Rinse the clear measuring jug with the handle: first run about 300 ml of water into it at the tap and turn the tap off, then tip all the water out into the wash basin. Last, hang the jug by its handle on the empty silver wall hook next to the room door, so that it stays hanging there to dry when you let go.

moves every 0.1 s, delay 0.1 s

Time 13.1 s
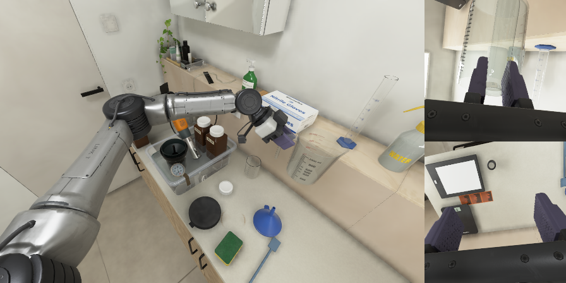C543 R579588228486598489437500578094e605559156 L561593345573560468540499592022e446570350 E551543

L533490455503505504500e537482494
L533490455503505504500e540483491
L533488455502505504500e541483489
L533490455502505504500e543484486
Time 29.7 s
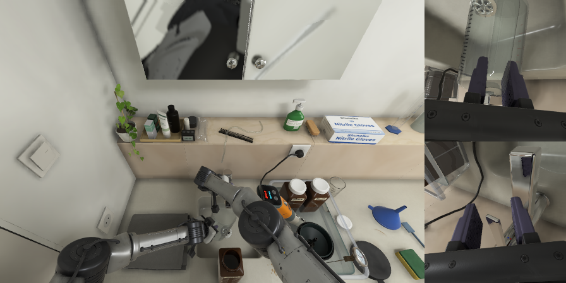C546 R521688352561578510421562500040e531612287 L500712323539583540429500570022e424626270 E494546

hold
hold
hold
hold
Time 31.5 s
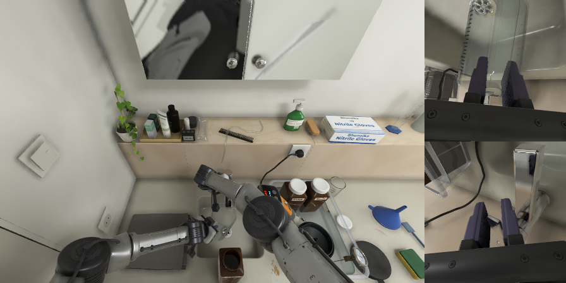C546 R521684352561578509421562498019e534608290 L500712323539583540429500570022e424626270 E494546

R500485506
R500490505
hold
hold
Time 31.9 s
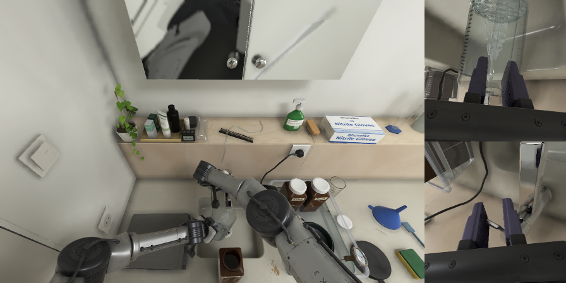C546 R520681353561579509421562498021e535606291 L500712323539583540429500570022e424626270 E494546

hold
hold
hold
hold
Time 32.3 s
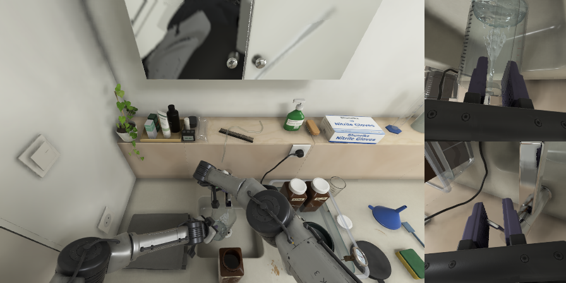C546 R520681353561579509421561498021e535606291 L500712323539583540429500570022e424626270 E494546

hold
hold
hold
hold
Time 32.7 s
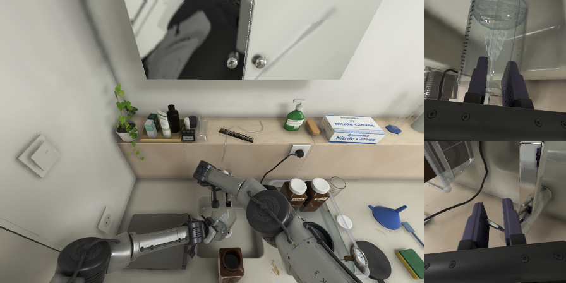C546 R520681353561579509421561498021e535606291 L500712323539583540429500570022e424626270 E494546

hold
hold
hold
hold
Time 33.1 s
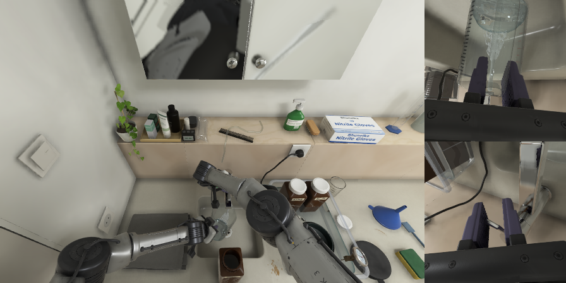C546 R520681353561579509421561498021e535606291 L500712323539583540429500570022e424626270 E494546

hold
hold
hold
hold
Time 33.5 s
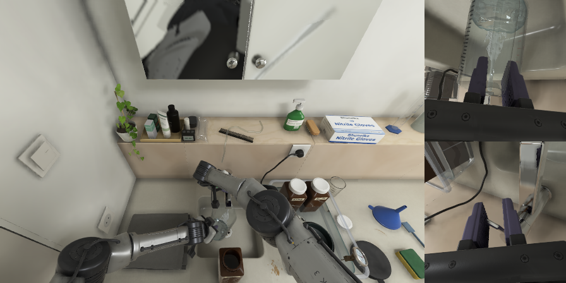C546 R520681353561579509421561498021e535606291 L500712323539583539429500570022e424626270 E494546

hold
hold
hold
hold
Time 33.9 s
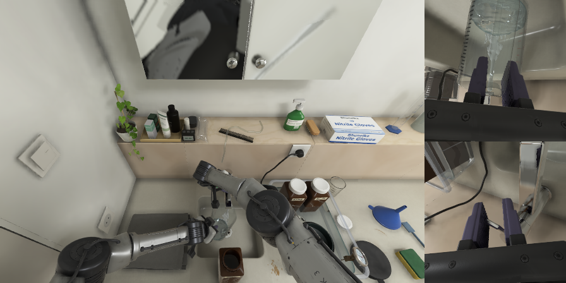C546 R520681353561579509421561498021e535606291 L500712323539583539429500570022e424626270 E494546

hold
hold
hold
hold
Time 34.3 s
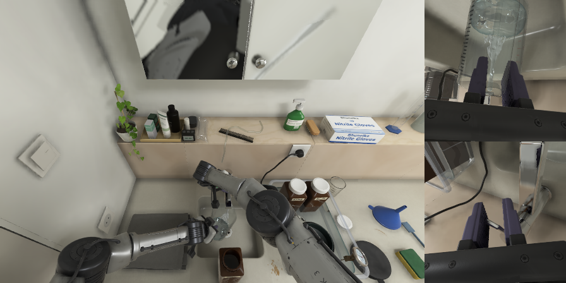C546 R520681353561579509421561498021e535606291 L500712323539583539429500570022e424626270 E494546

hold
hold
hold
hold
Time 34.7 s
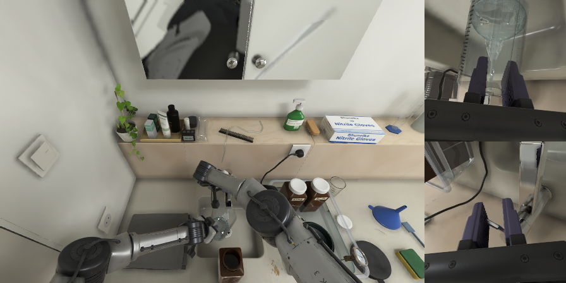C546 R520681353561579509421562498021e535606291 L500712323539583539429500570022e424626270 E494546

hold
hold
hold
hold
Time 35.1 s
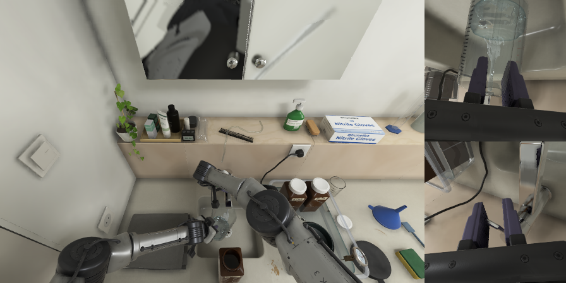C546 R520681353561579509421562498021e535606291 L500712323539583539429500570022e424626270 E494546

hold
hold
R502498503
R502506500
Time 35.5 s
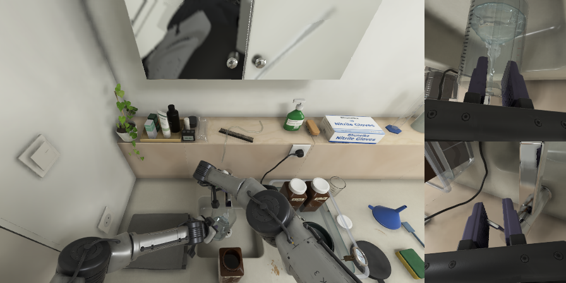C546 R520681353561579509421562498021e535606291 L500712322539583539429500570022e424626270 E494546

R502515498
R503520497
R504519499
R504514500
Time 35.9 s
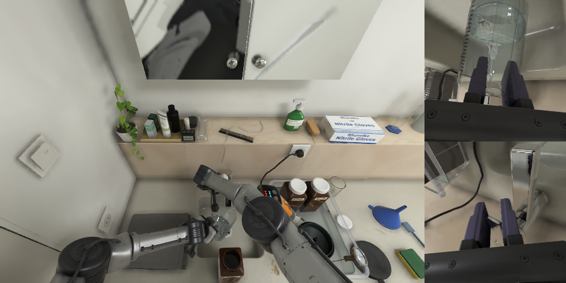C546 R520688352561578510421562500017e530612287 L500712323539583539429500570022e424626270 E494546

R501510499
R500508498500500501494
R500509497499499501530
hold
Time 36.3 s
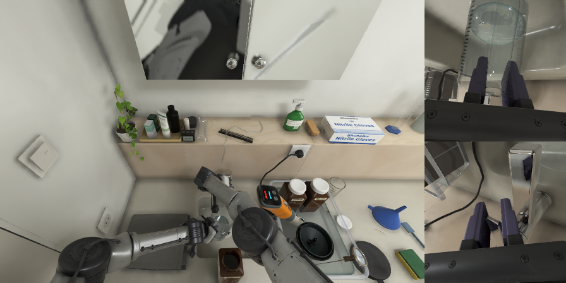C546 R521689353562578510422562502017e526615284 L500712323539583539429500570022e424626270 E494546

hold
hold
hold
hold
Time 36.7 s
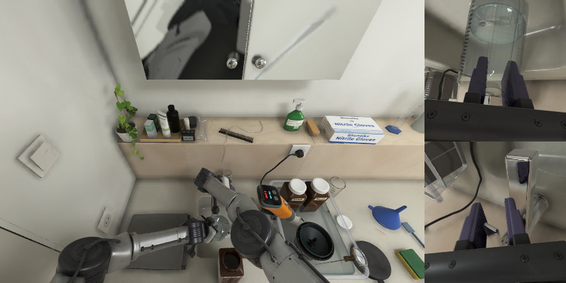C546 R521691352561578510421561500035e526616283 L500712322539583539429500570022e424626270 E494546

hold
hold
R498498500
R491489500 L500499500
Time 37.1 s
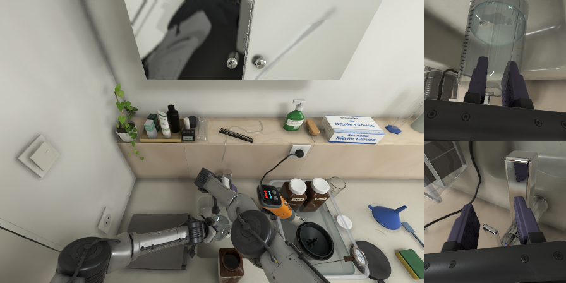C546 R521691352561579510421561500047e526616283 L500712323539583539429500570022e424626270 E494546

R483479499
R478470498
R477470497
R484480497
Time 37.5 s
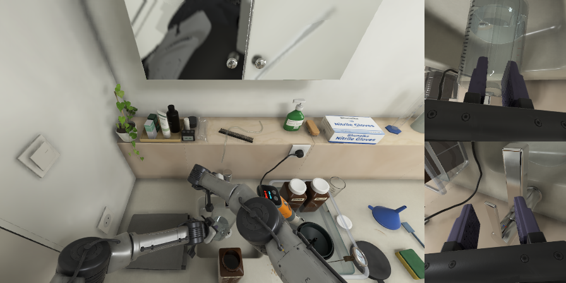C546 R512680351561578510421561500047e529606289 L500712323539583539429500570022e424626270 E494546

R494492499
hold
hold
R501492499500500500490
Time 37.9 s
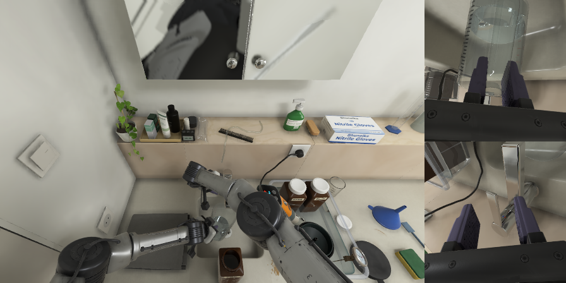C546 R511678350561579510421561500047e529605289 L500712323539583539429500570022e424626270 E494546

R502483499e518486511 L500498500
R505467499 L499496497501502500500
R506456498 L496494491500506501500
R507447497 L492491483499510502500
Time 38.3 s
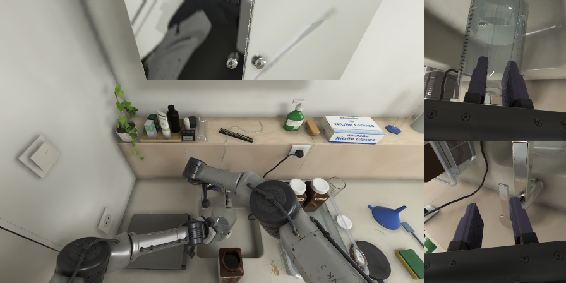C546 R512667349561578510421561500037e539595296 L499711321540584538431500573022e423625271 E494546

R507444497 L491486479498514502500
R507443496 L489481477497514504500e484469514
R507443496 L489475480496512506500e489463517
R508443496 L489466488494508510500e496457519
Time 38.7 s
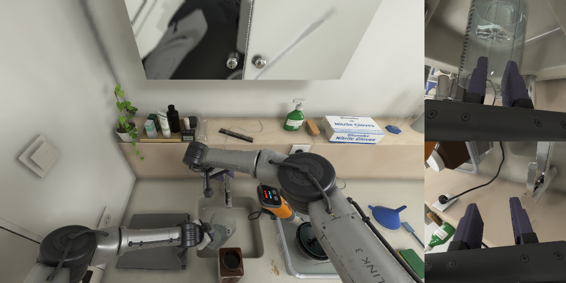C546 R515643348561579511421561500037e550578300 L495704312540588526446500584022e417613276 E494546

R509443494 L490459494492504513500
R510446490500499503500e526458499 L491453500492501515500
R512449485501498505500e530453496 L491452500491501516500
R515451479501497508500 L491452500491501516500
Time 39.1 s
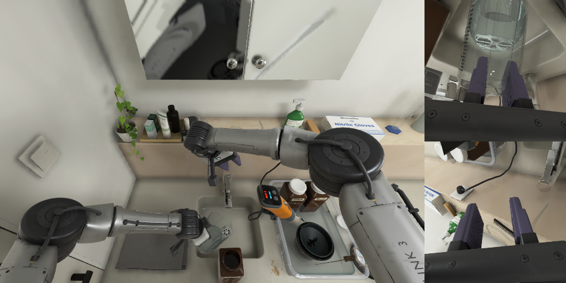C546 R519621344558581512419558499037e561560300 L491686310521597513449499586022e419593283 E494546

R516453476500496509500 L491452500491500516500
R517454474500495510500 L492454499491500515500
R516454474500496511500 L494458500491500514500e514468506
R516454473500496511500 L496468500492499512500
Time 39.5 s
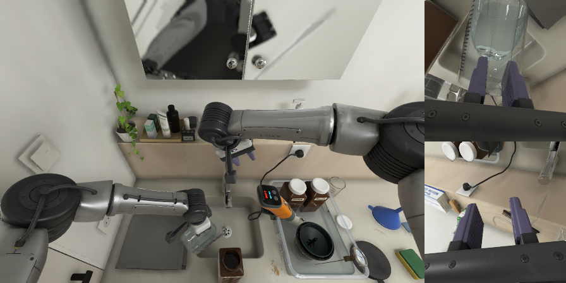C546 R526602333545588517411546494037e579547295 L487668309499600499450500587022e423578286 E494546

R517454473500495510500 L499479500494497510500
R517454473501495510500 L502489499495496509500
R516454474501495511500e538480477 L504493499496496508500
R516454474500495511500e535481476 L504494499496496507500
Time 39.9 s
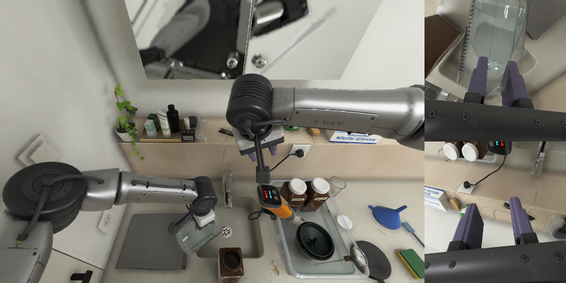C546 R532582322530593521406533488037e596538286 L488662309486599491446500584022e429574288 E494546

R516454473500495511500 L503495500496496507500
R516454473500495510500 L503495501495496507500
R516453473500495510500 L504496501495496507500
R516453474500495511500 L504496501495496506500
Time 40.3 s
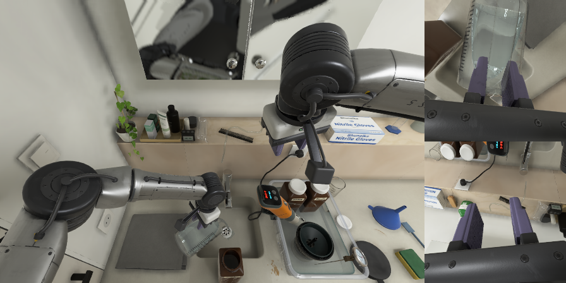C546 R539563311514596523404518481037e609533276 L489661309476596483441500581022e435575288 E494546

R516454474501496511500e525491474 L504496500496497506500
R516455474501496510500e522491475 L504496501496497507500
R514459476500496509500e518493478 L504497502495496507500
R511469482500496507500 L503497503494496506500
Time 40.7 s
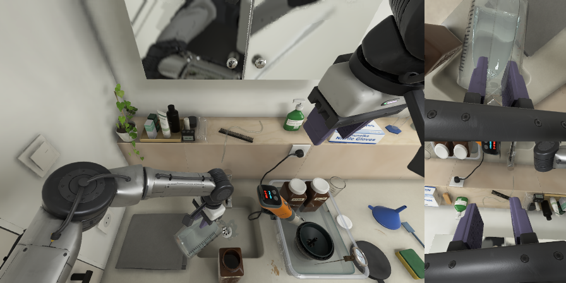C546 R545545300498597525403504475037e619530266 L490660309469592475437500577022e442577289 E494546

R507480488500497505500 L503498503495496506500
R503490494 L504498503495496507500
R501496499 L504498502494496507500
L504499503493496507500
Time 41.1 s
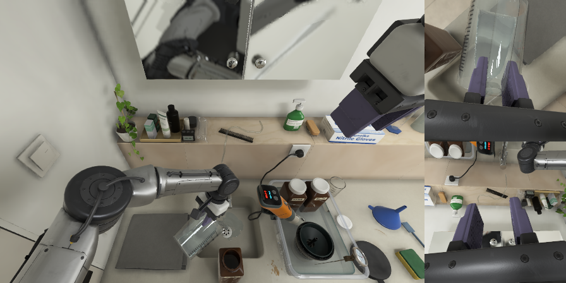C546 R547539297493597525404500473037e621530263 L492659310462586466432500574022e448580288 E494546

L503500504493496507500
L504501505493495508500
L503500506493495508500
L503501504494496506500
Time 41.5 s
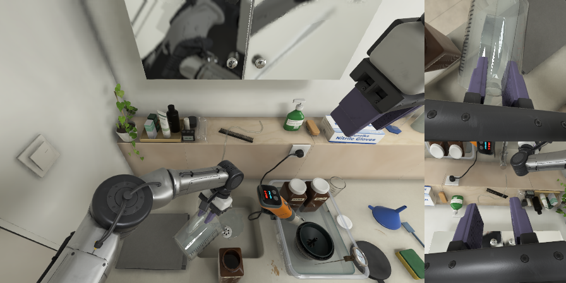C546 R547539297493597525404500473037e621529263 L493659312456577454427500569022e458586287 E494546

L502500503496498504500
L500500501498499502500
hold
L500500500
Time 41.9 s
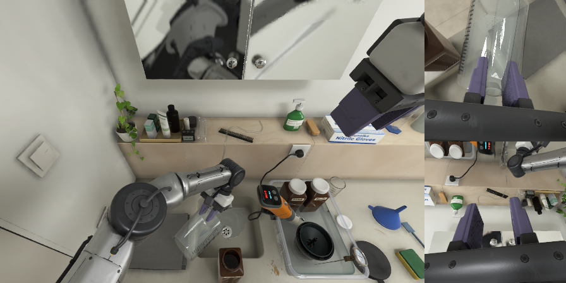C546 R547539297493597525404500473037e621529263 L494659313455574450426500567022e461589286 E494546

L500500500500500501500
hold
L500499500
L500499500499500500500
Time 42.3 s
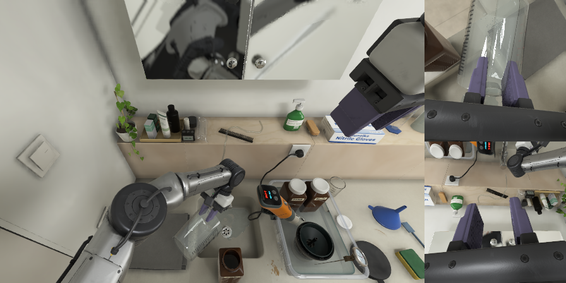C546 R547539297493597525404500473037e621529263 L494659313454574450426499567022e461589286 E494546

hold
L500500500
hold
hold
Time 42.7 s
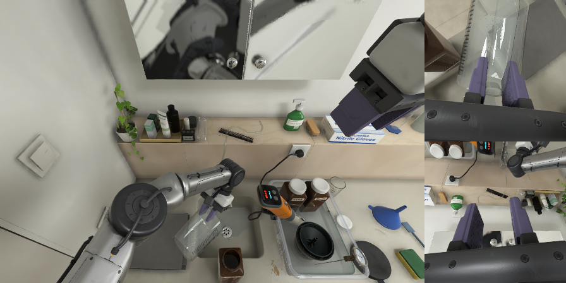C546 R547539297493597525404500473037e621529263 L494659313455574450426500567022e461589286 E494546

L499495500501500500500
L497490501502500498500e490484503
L493479502505500496500
L489469503508499493500
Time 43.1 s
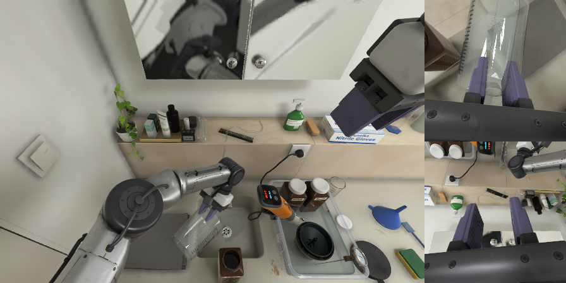C546 R547539297493597525404500473037e621530263 L492656313457577453426500567022e457583287 E494546

L486458503510499491500
L484451503511499489500e452451501
L485446502511500489500e455448496
L486445500511501490500
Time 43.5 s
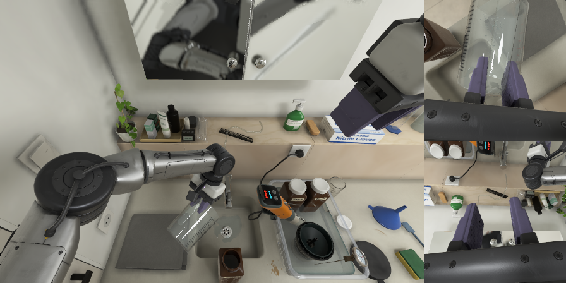C546 R547539297493597525404500473037e621530263 L487639314468588464425500567022e443569289 E494546

L490446495509504491500
L493447489506507493500
L497447483504510495500e479463486
L501448478502511497500e486464486
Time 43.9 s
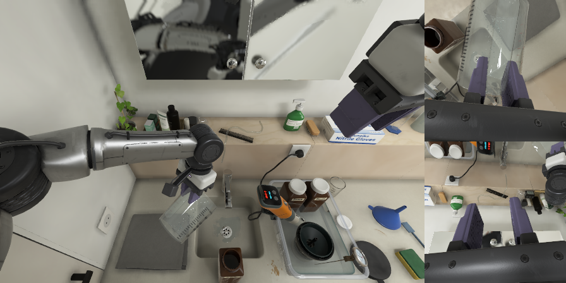C546 R547539297493597525404500473037e621530263 L483615310477595478432500573022e425547283 E494546

L503449475501512498500e489467486
L503449475501513498500e490469485
L503449475501514498500e491470484
L503448475500514498500e493472484
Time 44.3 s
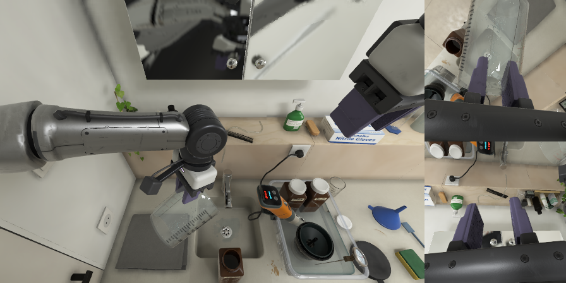C546 R547540297493597525404500473037e621530263 L484594299477596485447500585022e421534277 E494546

L503452477500512499500e494475485
L502458480501511499500e496478486
L502468485501509499500e497484489
L501478490500506499500e498489492
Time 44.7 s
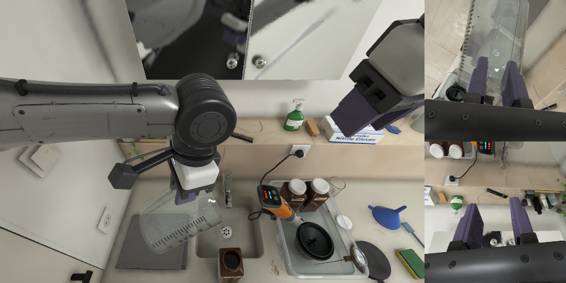C546 R547539297493597525404500473037e621530263 L485576291476597490461500592022e418525271 E494546

L501489495
hold
hold
hold
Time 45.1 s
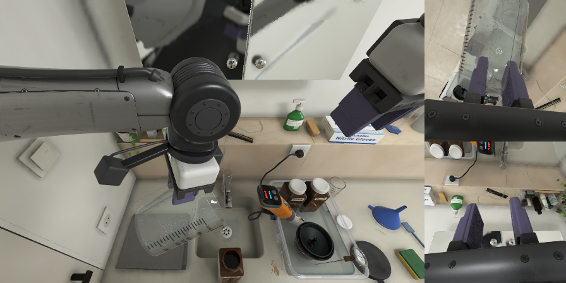C546 R547539297493597525404500473037e621530263 L485573290477597490463500593022e418523270 E494546

B500499502
B499495510
B498487524
B498479539
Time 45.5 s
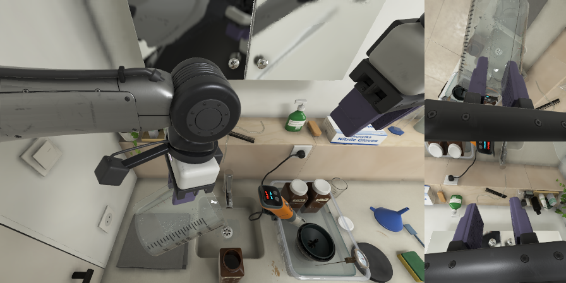C546 R547539297493597525404500473037e621529263 L485573290477597490463500593022e418523270 E494546

B497472553
L500499500 B494466564
B491462571
B490461575
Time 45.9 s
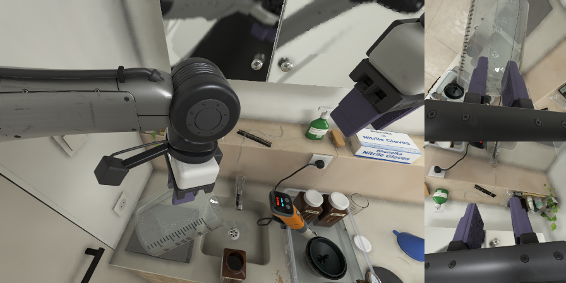C546 R547539297493597525404500473037e621529263 L485573290477597490463500593022e418523270 E494546

B488461576
B486464573
B485468566
B487474556
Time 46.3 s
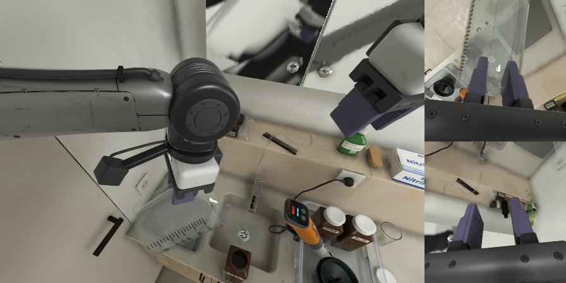C546 R547539297493597525404500473037e621530263 L485573290477597490463500593022e418523270 E494546

B489480544
B492487530
B496494515
B499499505
